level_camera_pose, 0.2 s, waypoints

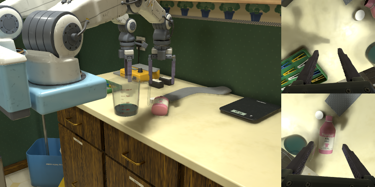R 85 371 1236, 1 100 0, 99 -1 -12, 80. L -62 405 1406, 0 100 0, 25 0 -97, 53. Camera 1399, 0 33 95, 100 1 0
R521593559501600500599499488080 L484601601500600500525500403053

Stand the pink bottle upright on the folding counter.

R520601559500600501599500487080 L484601601500600500526500403053
